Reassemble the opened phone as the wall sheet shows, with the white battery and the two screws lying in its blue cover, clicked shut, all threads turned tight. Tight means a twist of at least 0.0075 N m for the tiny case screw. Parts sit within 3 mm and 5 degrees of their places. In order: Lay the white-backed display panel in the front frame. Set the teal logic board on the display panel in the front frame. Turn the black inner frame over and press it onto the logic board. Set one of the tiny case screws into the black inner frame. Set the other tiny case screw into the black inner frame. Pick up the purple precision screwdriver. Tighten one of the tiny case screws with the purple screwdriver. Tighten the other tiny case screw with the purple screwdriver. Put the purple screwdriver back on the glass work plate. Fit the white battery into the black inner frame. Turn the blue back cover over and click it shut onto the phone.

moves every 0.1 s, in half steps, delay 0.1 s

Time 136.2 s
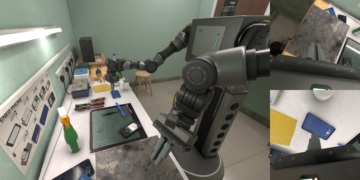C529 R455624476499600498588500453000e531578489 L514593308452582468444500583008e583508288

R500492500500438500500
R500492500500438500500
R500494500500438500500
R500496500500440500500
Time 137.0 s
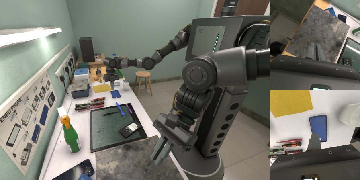C529 R455622476501600498589500546000e527572491 L514593308452582468444500583008e583508288

R500500500500438500500e492488506
R500502500500440500500
R500504500500440500500
R500506500500438500500
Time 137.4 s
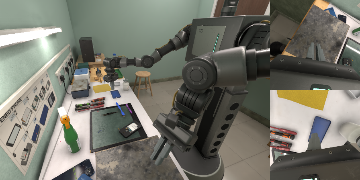C529 R455622476502600499560500580000e525569492 L514593308452582468444500583008e583508288

R500506500500438500500
R500508500500438500500
R499508502500440500500
R502512501498444499510
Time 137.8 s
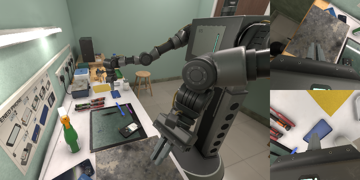C529 R455624476502600500519500598000e522564495 L514593308452582468444500583008e583508288

R500516500498454499509
R500522500500466500500
R500526500500482500500
R500526500
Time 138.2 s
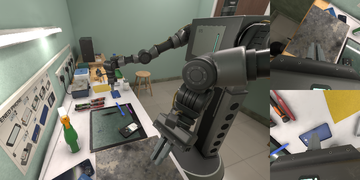C529 R455628476502600501489500599000e520561497 L514593308452582468444500583008e583508288

R500518500499500502500
R500508500
R500502500
hold
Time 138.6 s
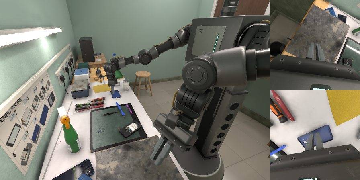C529 R455631476502600500488500599008e520562497 L514593308452582468444500583008e583508288

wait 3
R497502500500490500500
R494504500500480500500
R492504501500476500500
R492504501500480500500
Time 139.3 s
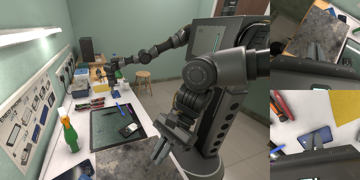C529 R455632476502600500481500598008e520561497 L514593308452582468444500583008e583508288

R494506500500486500500
R497508500500492500500
R498508499500496500500
R500508500
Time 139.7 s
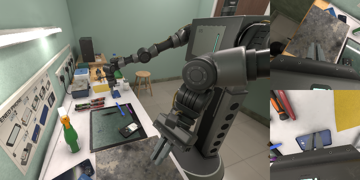C529 R454633476502600501470500595008e519558496 L514593308452582468444500583008e583508288

R503508500
R503510500 L499500502
hold
hold
hold
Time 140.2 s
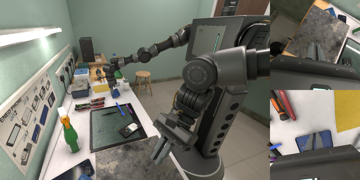C529 R453633476502600501470500595008e519558496 L514593308452582468444500583008e583508288

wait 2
R502506501
R502502501
R504500501500498500500
R504496501500496500500
R503496503500496500500
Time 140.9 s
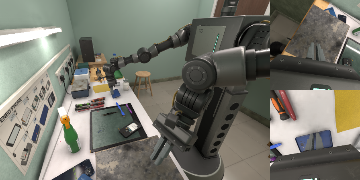C529 R454633476502600501469500595008e519558496 L514593308452582468444500583008e583508288

R503498503500496500500
hold
hold
hold
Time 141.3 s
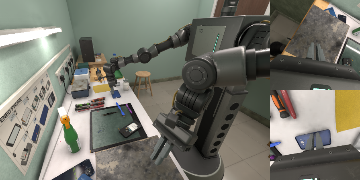C529 R454633476502600501467500594008e519559497 L514593308452582468444500583008e583508288

hold
R500500500500498500500
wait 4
R502502501
R502504501
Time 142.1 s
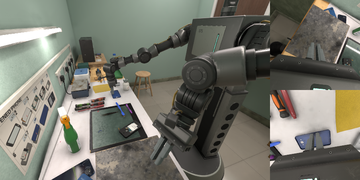C529 R454633476502600501466500594008e519559497 L514593308452582468444500583008e583508288

R502504501
R500504500
hold
R501502498
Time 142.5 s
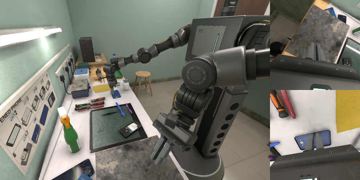C529 R454634476502600501466500594008e519559497 L514593308452582468444500583008e583508288

R500502500
R502504501
hold
hold
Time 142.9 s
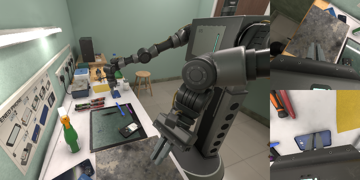C529 R454634476502600501466500594008e519559497 L514593308452582468444500583008e583508288

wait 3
R500500500500500500503
R500500500500500500503
R500500500500500500503
R500500500500500500496
hold
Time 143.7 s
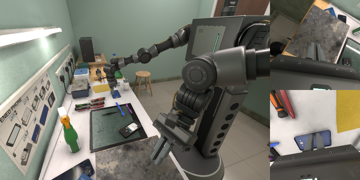C529 R454634476502600501466500594011e519559497 L514593308452582468444500583008e583508288

hold
hold
hold
hold
R500500500500500500495
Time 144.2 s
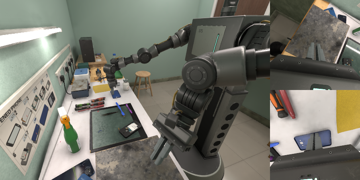C529 R454634476502600501466500594004e519559497 L514593308452582468444500583008e583508288

hold
hold
hold
hold
